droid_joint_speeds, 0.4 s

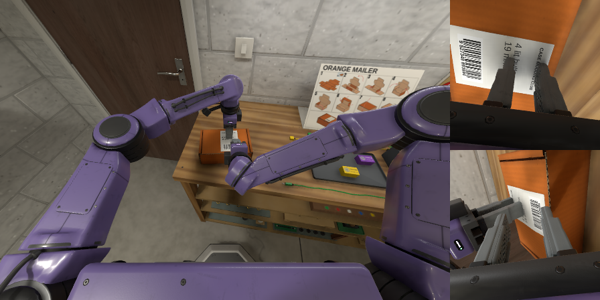R joints 120 24 60 132 -110 -96 58, 480 -40 117, 85 2 -52, -52 -2 -85, 41. L joints 98 3 82 56 -46 -107 -1, 585 -16 88, 1 0 -100, 100 4 1, 28. Torso joints 709. Base. Head 0 52. Camera 124 1 558, 62 0 -79, 0 -100 0

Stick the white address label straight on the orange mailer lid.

[0.15, 0.80, 0.23, -0.49, 1.56, 0.27, -1.87, 0.37, 0.16, 0.24, 0.05, 0.56, 0.11, -0.07, 0.36, 0.70, -0.001, 0.000, 0.000, 0.000, 0.00, 0.00]
